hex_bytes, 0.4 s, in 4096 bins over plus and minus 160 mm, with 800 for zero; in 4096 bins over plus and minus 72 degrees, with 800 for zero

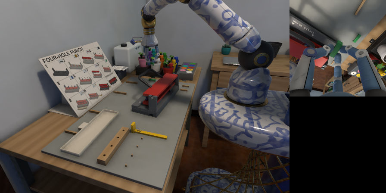R 23 283 994, 2 100 -1, 37 0 93, 15, tips 0 -19 147, 10 7 146, -12 8 146. Base. Camera 453, -1 45 89, 100 3 0

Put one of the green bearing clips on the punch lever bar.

61B3D76EC80B7B7831FF78008008007DB8187F380F7FF7F4800800800
